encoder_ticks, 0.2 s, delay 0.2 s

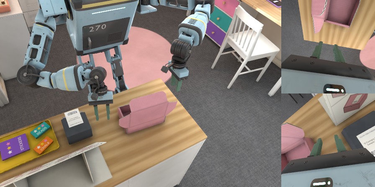R joints 69 36 -65 115 26 -95 83, 514 -184 115, 53 -14 -84, -32 -94 -5, 41. L joints 126 37 -113 98 92 -69 -34, 543 189 212, 17 -1 -99, -98 7 -17, 36. Torso joints 454. Base. Camera 1114 -348 1034, -55 33 -77, 44 90 7
2827,2462,1307,3353,2340,972,2995,41,3478,2465,764,3165,3092,1260,1666,36,454,0,0,2048

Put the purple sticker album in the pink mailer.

2772,2604,1405,3382,2420,948,3091,58,3476,2465,763,3165,3089,1262,1667,37,454,0,0,2048
